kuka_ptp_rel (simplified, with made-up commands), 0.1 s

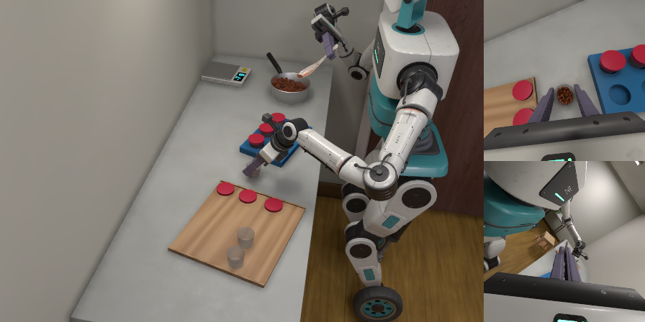R joints 14 27 15 131 -61 96 101, 287 -109 291, -10 98 -19, 69 21 69, 3. L joints 39 59 -50 112 -126 60 21, 531 238 36, 51 -25 -82, -44 -90 0, 50. Torso joints 360. Base. Camera 431 1505 1091, 8 -77 -63, -99 -11 1

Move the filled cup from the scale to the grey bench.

R: GRIP(0.0)
L: PTP_REL {A1 -0.05, A2 0.01, A3 -0.03, A4 -0.03, A5 -0.02, A6 -0.08, A7 -0.03}
L: GRIP(67.2)
